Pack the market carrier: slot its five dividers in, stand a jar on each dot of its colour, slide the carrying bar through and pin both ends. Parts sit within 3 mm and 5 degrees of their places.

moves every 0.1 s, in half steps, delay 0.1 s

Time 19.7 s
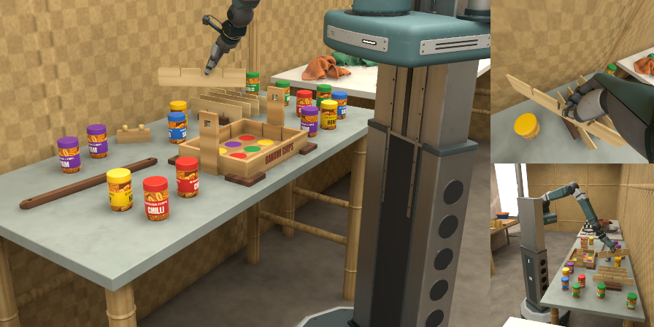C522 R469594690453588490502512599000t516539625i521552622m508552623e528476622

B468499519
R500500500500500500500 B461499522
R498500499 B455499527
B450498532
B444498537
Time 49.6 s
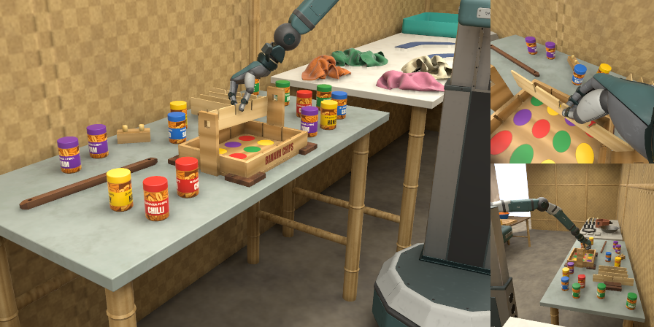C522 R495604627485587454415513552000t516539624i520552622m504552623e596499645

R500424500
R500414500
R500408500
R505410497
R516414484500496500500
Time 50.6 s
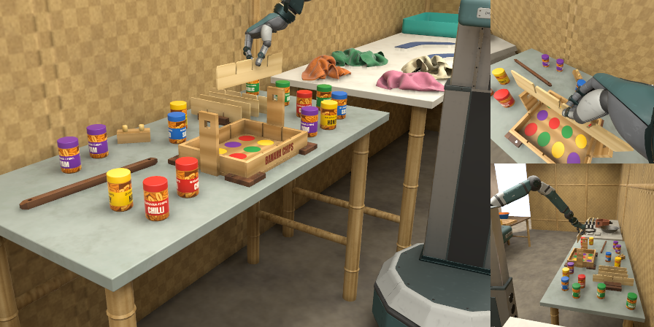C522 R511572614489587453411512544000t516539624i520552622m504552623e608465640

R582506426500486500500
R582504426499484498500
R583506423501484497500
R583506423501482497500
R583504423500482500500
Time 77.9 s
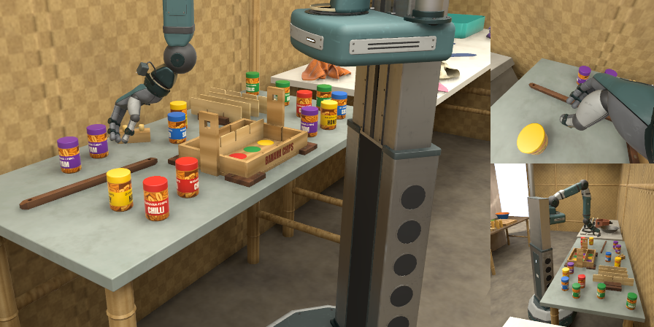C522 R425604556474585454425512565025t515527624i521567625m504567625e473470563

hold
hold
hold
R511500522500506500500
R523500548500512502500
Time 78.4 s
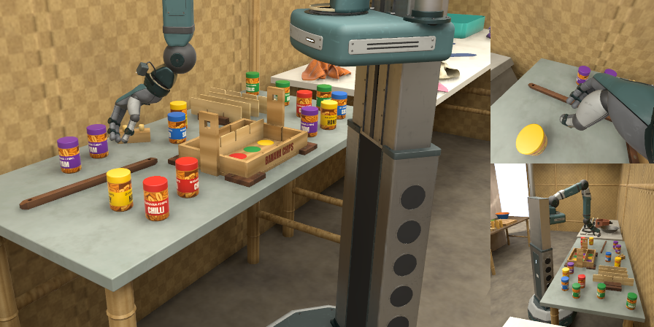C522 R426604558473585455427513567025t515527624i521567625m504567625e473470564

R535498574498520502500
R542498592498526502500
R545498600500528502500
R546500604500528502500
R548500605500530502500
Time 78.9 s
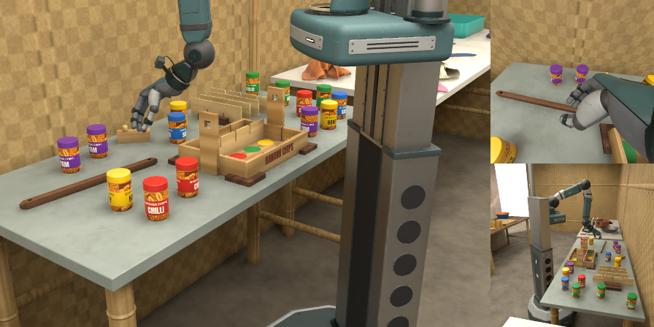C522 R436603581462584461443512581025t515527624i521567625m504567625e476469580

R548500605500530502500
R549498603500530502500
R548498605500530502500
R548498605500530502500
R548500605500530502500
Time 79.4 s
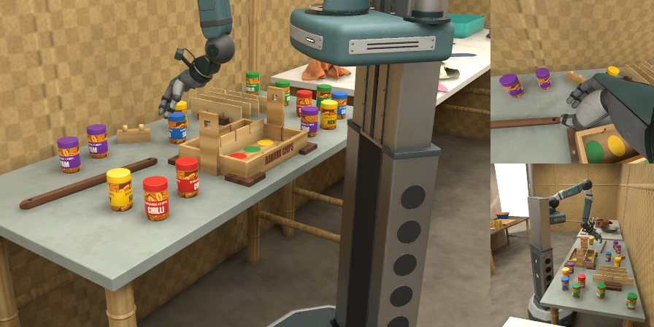C522 R448603608451583472467512594025t515527624i521567625m504567625e483470598

R549500603500530502500
R549500603500530502500
R548500605502528502500
R548498605502528502500
R551498603500528502500
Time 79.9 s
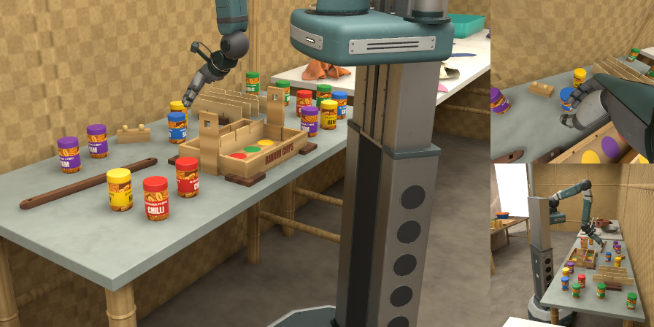C522 R460603636443581486493512599025t515527624i521567625m504567625e495470614

R551498603500526502500
R551500603502524502500
R549500603502524502500
R549498603502524502500
R550498605502522502500
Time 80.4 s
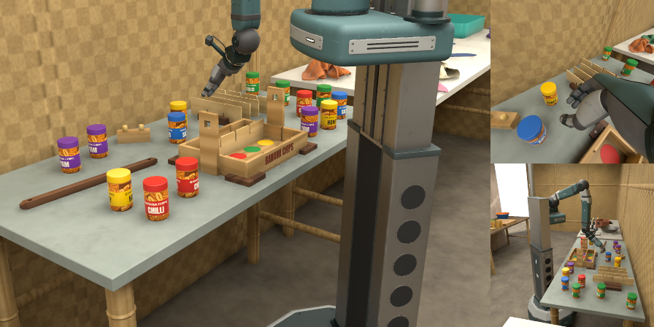C522 R472602663440580500516512598025t515527624i521567625m504567625e507472625

R551498603502522500500
R549498603502520502500
R549498603502520502500
R549498601502518502500
R551498603502518500500
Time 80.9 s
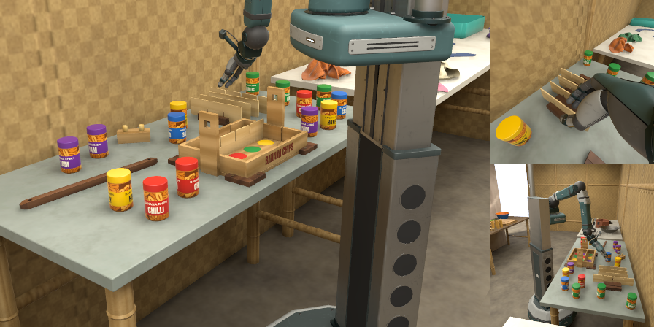C522 R483602690440579512533511594025t515527624i521567625m504567625e518475632

R551498603502516500500
R549498601502516502500
R549500601502516502500
R548506597502514502500
R545516590502512500500
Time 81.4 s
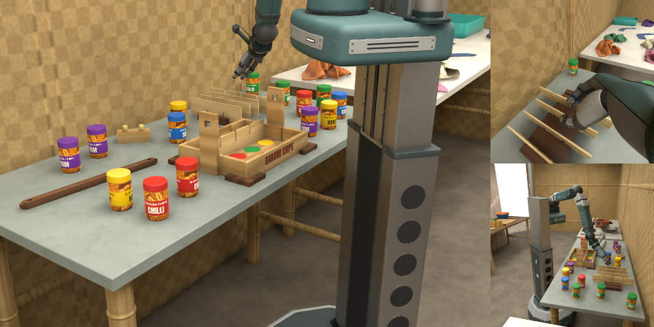C522 R495602718441578521546511588025t515527624i521567625m504567625e527483639

R536538568502510500500
R524556542
R513558518
R505548505502502500500
R502528500
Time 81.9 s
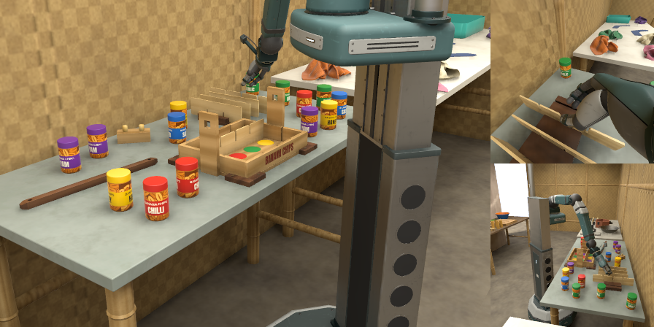C522 R500614728441577524550511586025t515527624i521567625m504567625e530499642

hold
hold
hold
hold
R500512500500500500500
R500526500
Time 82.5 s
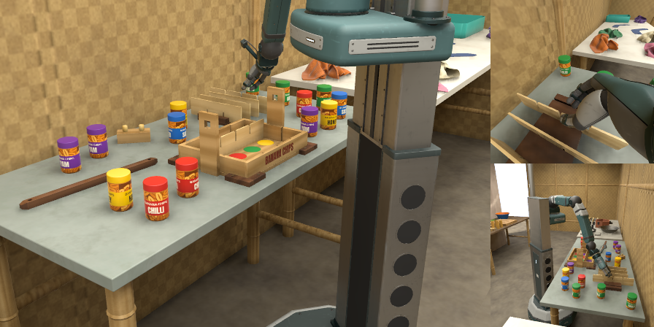C522 R501617728441577525550511586025t515527624i521567625m504567625e530501643

R498532498
R498532500
R500528500
R502524500
R502514498
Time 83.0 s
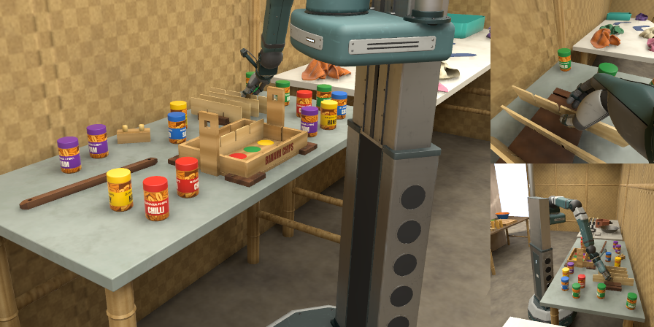C522 R500624728441577524550511586025t515527624i521567625m504567625e530509643

hold
R500500500
hold
Rt501507500i500493500m500493500
Rt502520497i500486497m500488499
Ri500485496m500488498
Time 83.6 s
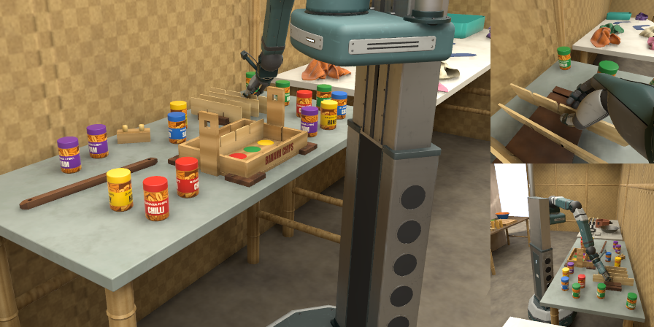C522 R501625728441577525550511586011t516534624i521560625m504561625e530509643

Ri500485495m500492499
Rt501511497i499486494m500496499
Rt502517495i499485493m500494498
Rt502523492i498484492m500492497
Rt502525491i498483491m501491497
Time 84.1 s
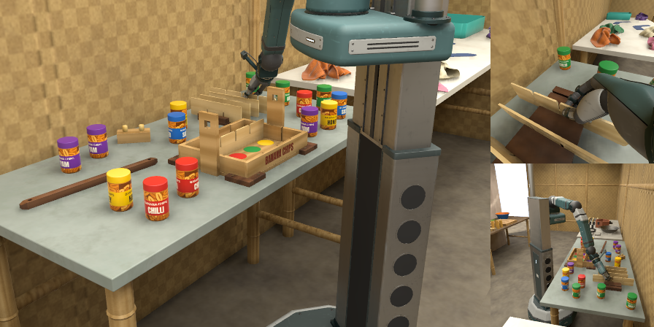C522 R501625728441577525550511586000t517539625i524552623m504553624e530509643

Ri495483490m501490495
R500500500
hold
hold
R500478500
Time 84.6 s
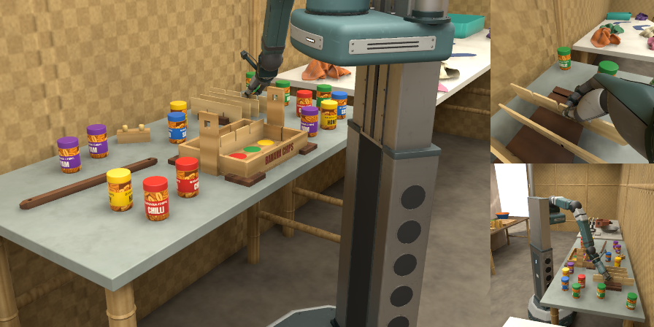C522 R500625728441577525550511586000t517539625i522552622m504552625e530509643

R500454498
R499434496
R496428487
R487430468500496500500
R479442442500494500500
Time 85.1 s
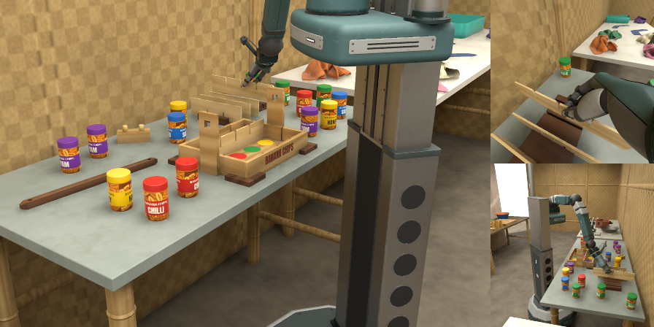C522 R500609725441577524549511586000t516539625i522551622m504552624e530492641

R470458418500492500500
R466474406500490500500
R463482399498488500500
R461484399498488500500
R459482398500486500500
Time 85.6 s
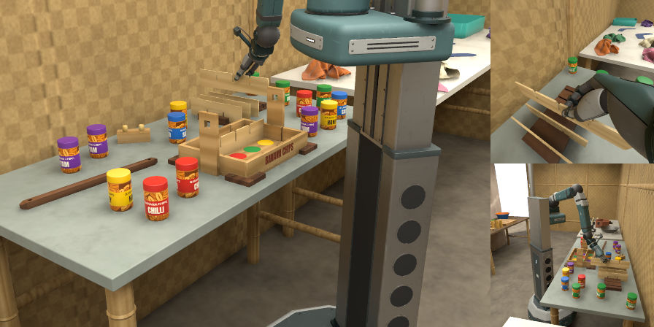C522 R492601701439577519541511590000t516539625i522551622m504552624e524477635

R460482396500486500500
R462484397498486500500
R462484397498484500500
R460482396500484500500
R459482398500482500500
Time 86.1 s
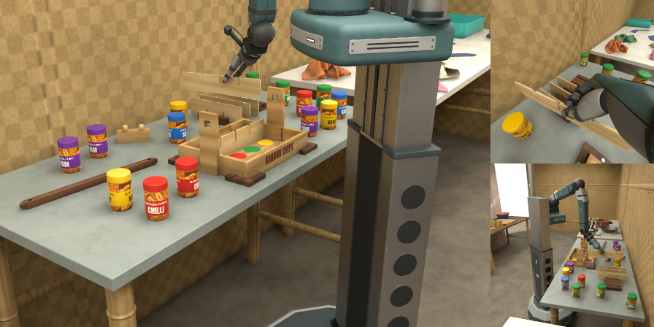C522 R483597673437577510529510595000t516539625i522551622m504552624e516468628

R461484399500482500500
R461484399500482502500
R460482396500480502500
R460482396500478500500
R462482397498476500500
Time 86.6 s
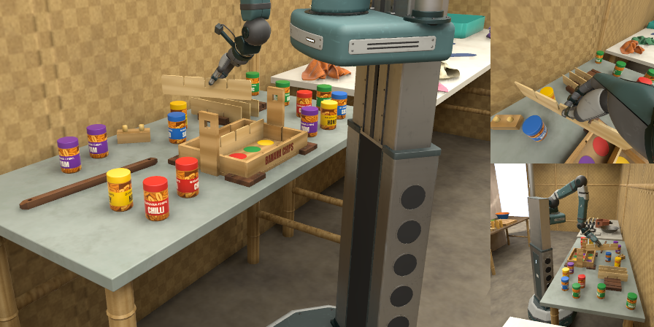C522 R473592646436577499511510599000t516539625i522551622m504552624e506462618

R461482399498476500500
R461482399500474500500
R460482396500474502500
R459482398498474502500
R457484400498472500500
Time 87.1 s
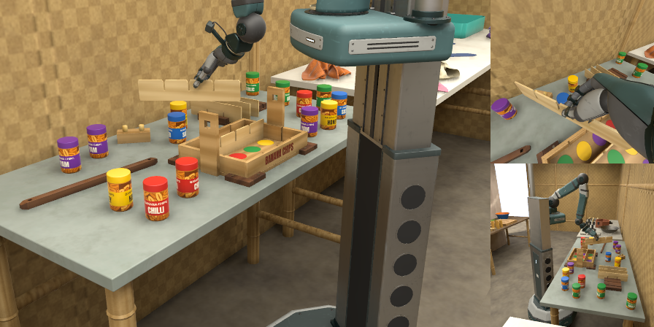C522 R464587619438577484488511599000t516539625i522551622m504552624e496458605

R449482403500470500500
R442482406500470500500
R442482406500470500500
R445482402500470502500
R451484399500470502500
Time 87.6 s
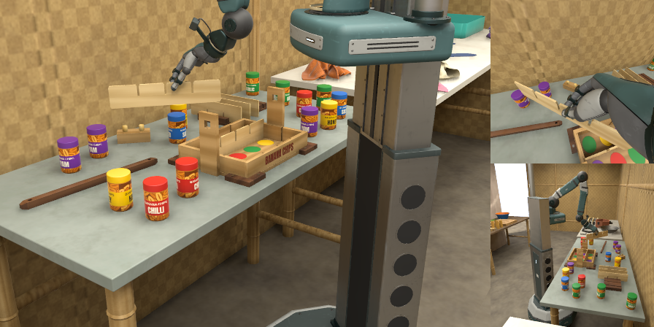C522 R451583594445577468462510592000t516539625i522551622m504552624e490453587

R457484398498470500500
R466484395498470500500
R472486394500472500500
R487502401500474500500
R498522413500476500500
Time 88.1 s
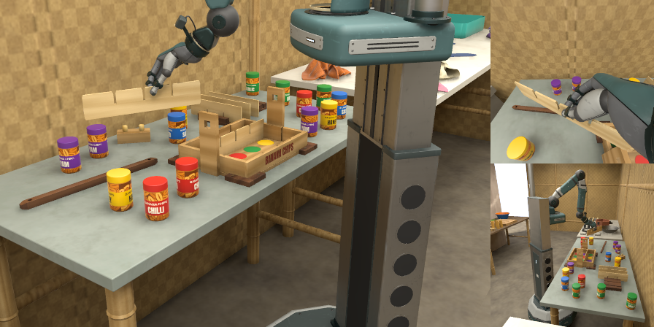C522 R444580568455577455439511579000t516539625i522551622m504552624e487450570

R498544435498482500500
R493558456498490502500
R494558477498494502500
R498546489
R501526496
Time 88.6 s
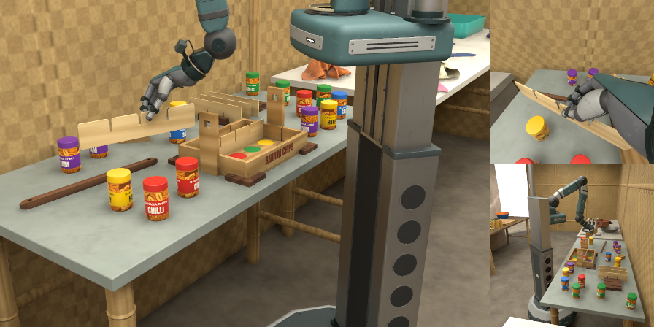C522 R443593557459577451432511573000t516539625i522551622m504552624e476464564

R500508500500500500500
hold
hold
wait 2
R495508507503498492500
R487520516508496485500
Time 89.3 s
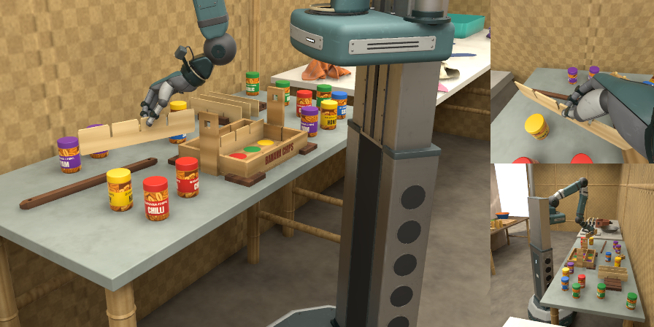C522 R443594557460577451432511573000t516539625i522551622m504552624e476465565

R480530527511492480500
R475538532514488474500
R472544534516484474500
R477548531514484476500
R486552522509488483500
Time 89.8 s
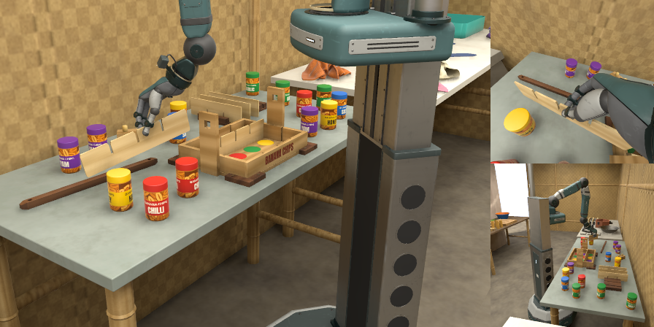C522 R437604565482589458428517567000t516539625i522551622m504552624e475467569

R494554513
R501546508
R505534507500500500500
R509528507500502500500
R511528510
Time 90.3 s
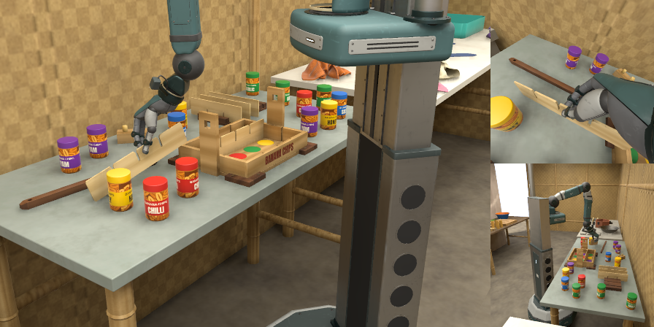C522 R437616567488591460427519565000t516539625i522551622m504552624e471477571

R511528510500502500500
R511528510500502500500
R511526510500504500500
R512526512
R509522509
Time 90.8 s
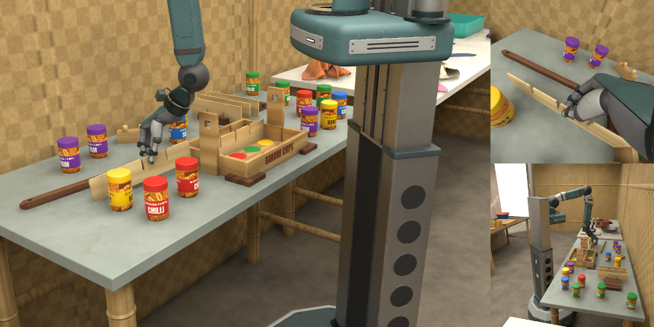C522 R440624569487591460429519567000t516538626i522550621m504552624e469484573

R503516507
R502510502
R502504502500500500500
hold
hold
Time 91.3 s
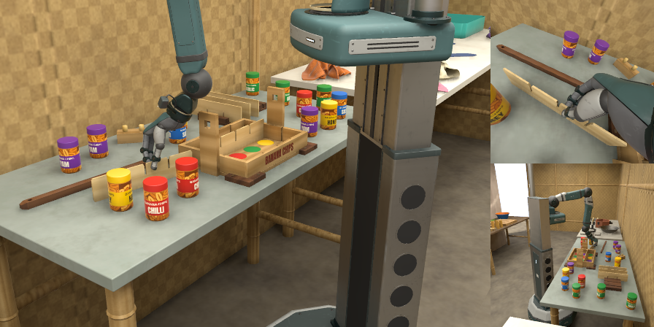C522 R440627570487591461429519568000t516538626i522550621m504551624e468487574

hold
hold
hold
R499500504
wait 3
R502476502
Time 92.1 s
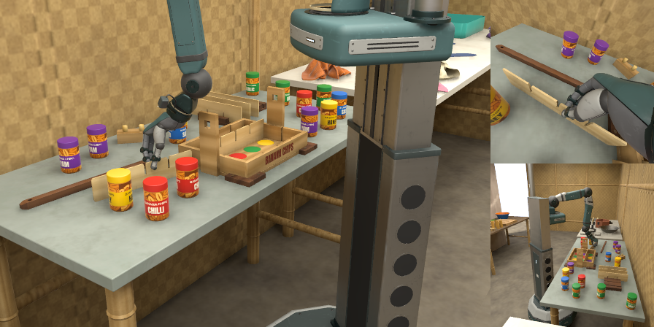C522 R440627570487591461429519568000t516538626i522550621m504551624e468487574

R502452502
R503434507500502500500
R508428515500504500500
R515426533500510500500
R526430551500516500500
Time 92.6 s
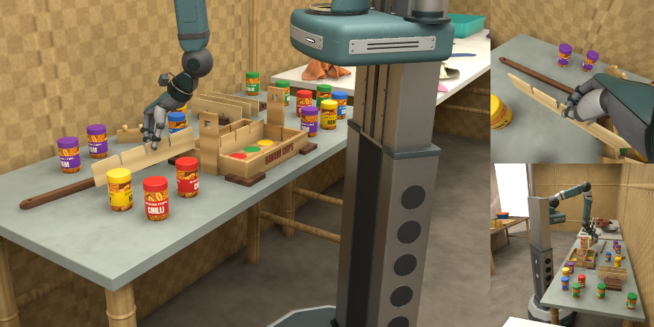C522 R442610574485591461431519570000t516538626i522550621m504551623e474470576

R535440570500522500500
R541452583500526500500
R546462590500530502500
R548468595500530502500
R550476597500532500500
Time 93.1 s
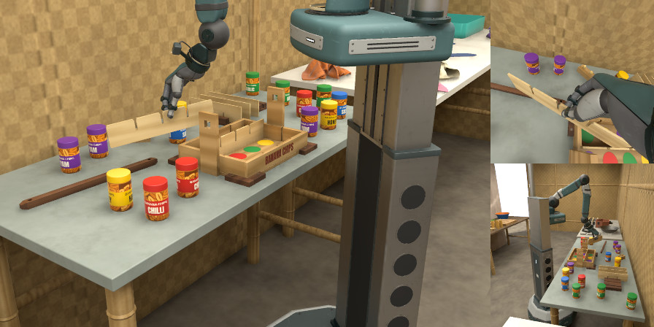C522 R453598596475590465450518585000t516538626i522550621m504551623e486458589

R551486599500532500500
R551496601500532500500
R551502601500532500500
R550510597500530502500
R548516591502528502500
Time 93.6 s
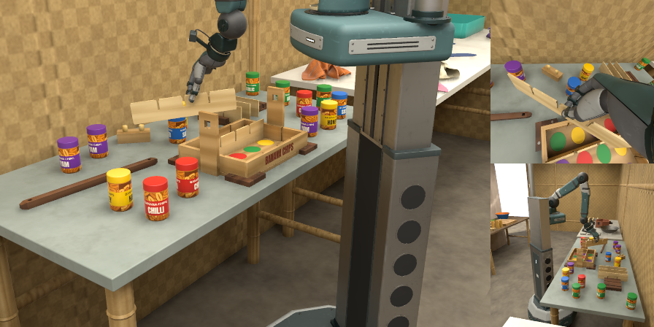C522 R465596621465590473476519595000t516538626i522550621m504551623e497457605

R539514573502522500500
R526510551500514500500
R516506527
hold
R504500503500500500500
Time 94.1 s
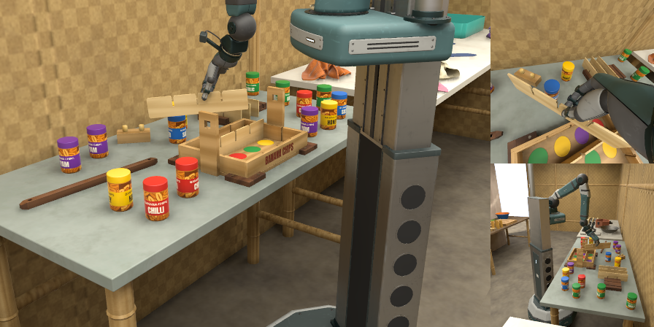C522 R471599632462590478487519597000t516538626i522550621m504551623e501460612

hold
R500500500500500500500 B500500501
B494500506
B484500515
R504498501 B472500521
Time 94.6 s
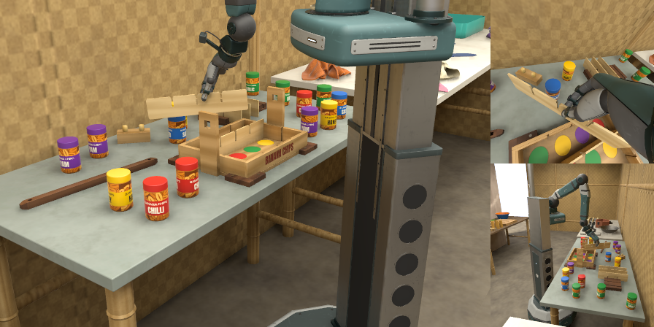C522 R470599630463590476484519597000t516538626i522550621m504551623e503460610

B462500525
R502498500 B453499533
B445499543
B438499548
B435499554
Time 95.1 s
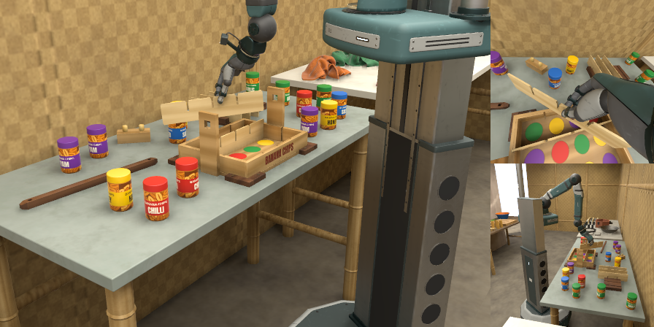C522 R486599622467590471468519593000t516538626i522550621m504551623e521460608

R502500501 B433498559
B434498560
R499500497 B436498558
B441499555
B448499550
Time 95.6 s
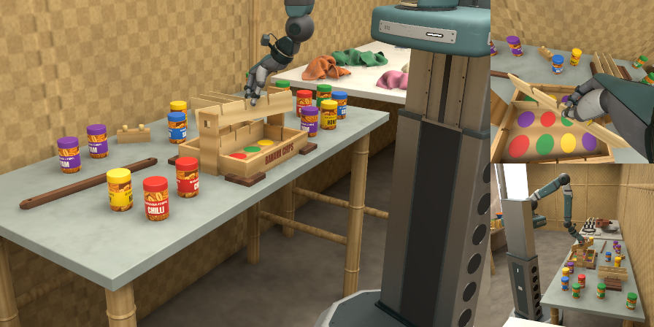C522 R508599616474590464449519584000t516538626i522550621m504551623e544460610

B456499543
B465500535
R497500500 B476500523
B488501513
R497502500 B494501507
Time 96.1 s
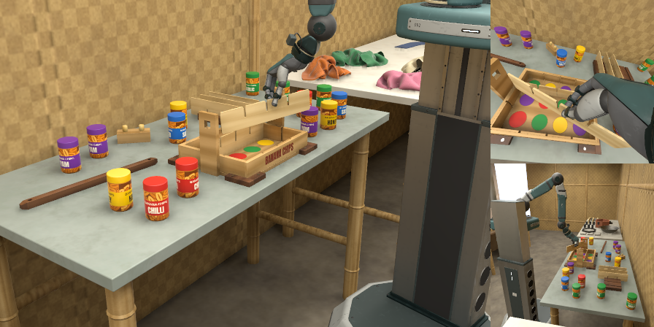C522 R519599615478590462440519578000t516538626i522550621m504551623e555460613

B491501506
B480501510
B468500515
B457500520
B449500522
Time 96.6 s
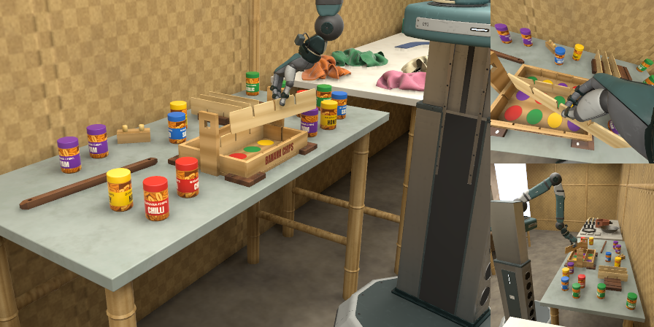C522 R527599620480590461437519576000t516538626i522550621m504551623e564460619

B443499524
R501498499 B438499527
R501498499 B434499528
B432499528
B431498530
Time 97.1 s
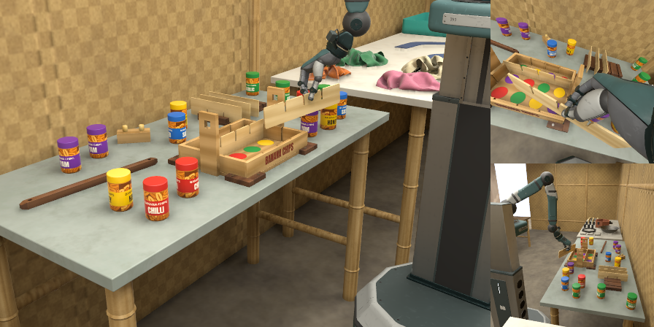C522 R549599633483590459431519570000t516538626i522550621m504551623e586460636

B432498528
B436499526
B441499523
B448499522
B455499519
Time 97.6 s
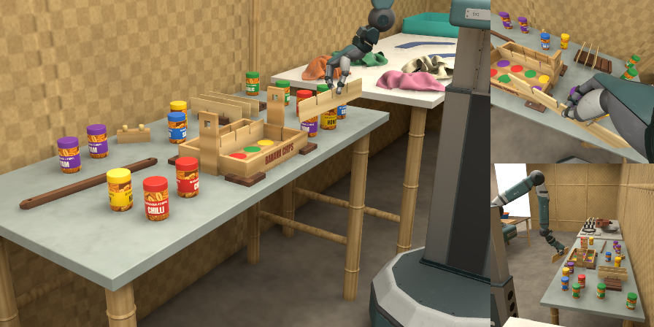C522 R569599649487590458424519563000t516538626i522550621m504551623e606460655

R500500500 B464499514
B474500510
B486500505
hold
hold
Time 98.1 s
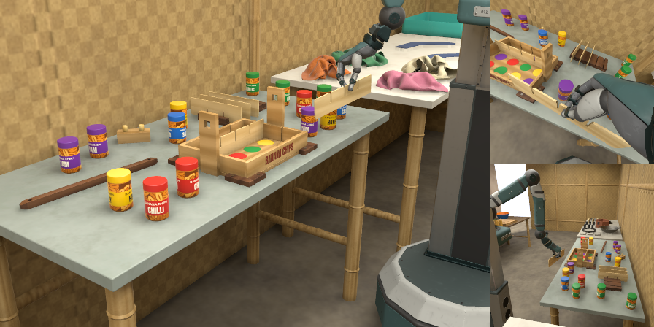C522 R576599655489590458422519560000t516538626i522550621m504551623e612460662

hold
hold
R484498485498496501500 B500500500
R465498462498492501500
R444500440498488501500
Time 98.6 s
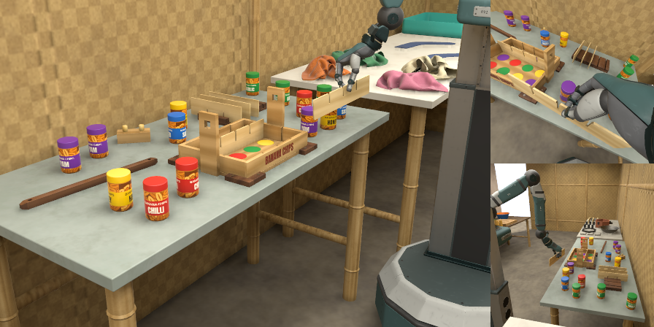C522 R572599651490590457420518558000t516538626i522550621m504551623e612460660

R431498429498486501500
R421496426497488502500
R417496427497490502500
R413498432497492502500
R408498438498494504500
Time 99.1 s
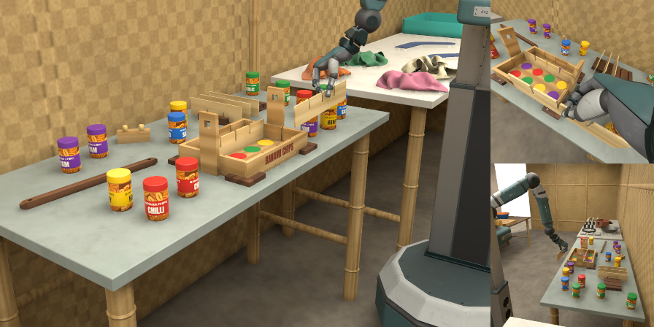C522 R552598633493589454415519548000t516538626i522550621m504551623e610464649

R404496446496496505500
R401496453
R397496461497500502500
R396498467497502502500
R400506474498502504500
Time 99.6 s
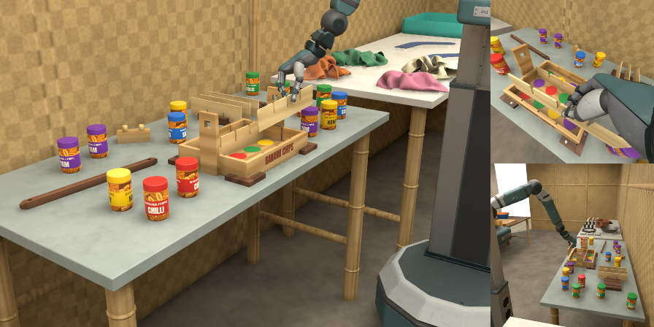C522 R525598620493587451413519546000t516538626i522550621m504551623e605476644

R405516482498502504500
R430538489
R456556495
R480558500500502503500
R494548502
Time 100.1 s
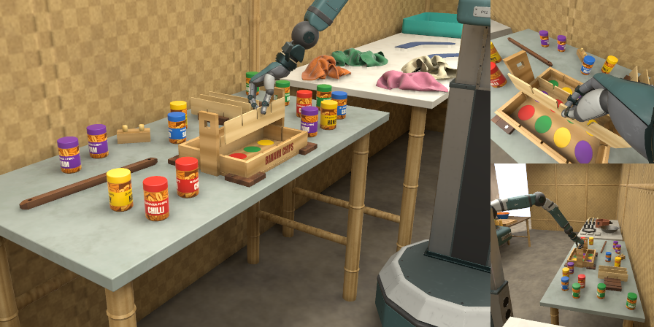C522 R509608617491586450413518547000t516538626i522550621m504551623e600495643

R501528504
hold
hold
hold
hold
hold
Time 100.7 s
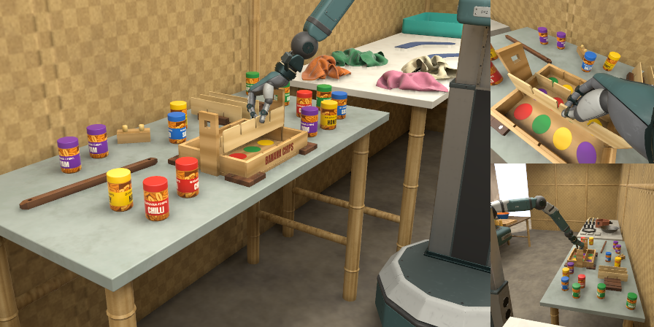C522 R509611617490586450414517547000t516538626i522550621m504551623e600498643

hold
hold
hold
hold
hold
R500500497
R500500497500500500500
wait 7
R501502502
R501506504
R501510504
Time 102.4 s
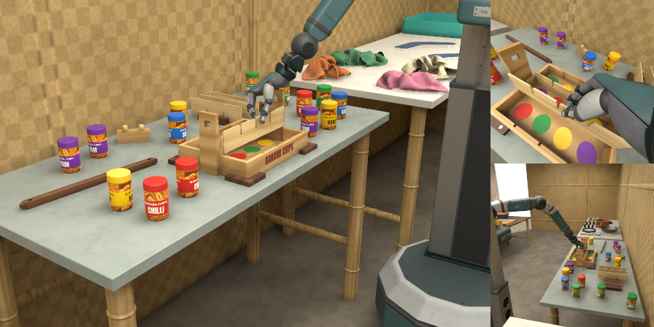C522 R509612617490586450414517547000t516538626i522550621m504551623e600499643

R498510501
R500506500
R500504500
hold
hold
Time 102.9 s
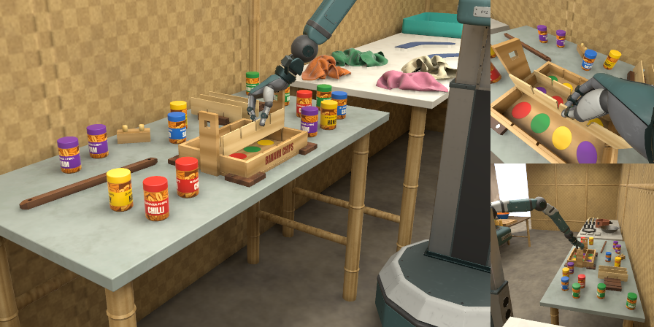C522 R509614617490586450414517547000t516538626i522550621m504551623e600501644

hold
R500488500
R500480500
R500484500
hold
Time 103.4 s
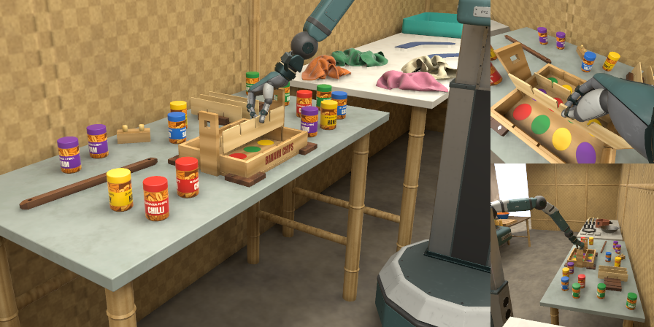C522 R509611617490586450414517547000t516538626i522550621m504551623e600498644

hold
hold
R502498499
hold
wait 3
R500504500500500503500
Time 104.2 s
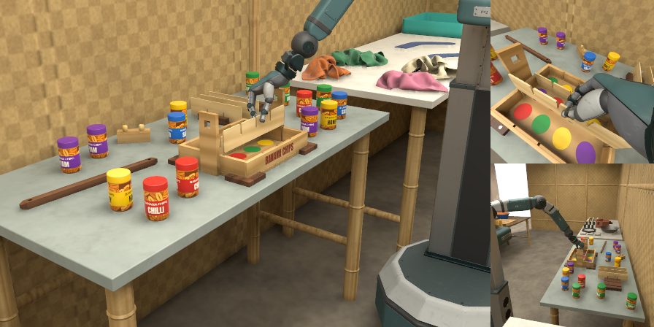C522 R509611617490586450414517547000t516538626i522550621m504551623e600498644

R499510498
R499514498500500503500
R500512500
hold
hold
